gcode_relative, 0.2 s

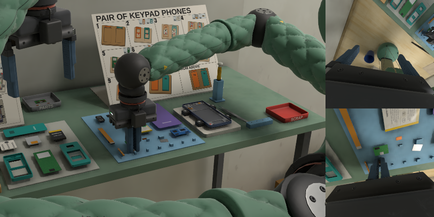R 626 13 12, 0 -1 -100, -38 -92 1, 7. L 550 328 302, 0 0 -100, 0 -100 0, 110. Camera -111 798 604, 58 -71 -41, -77 -64 3

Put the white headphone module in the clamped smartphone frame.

T1 G91 G1 X0.0 Y0.0 Z0.0 A0.0 B0.0 C0.0 S7.0
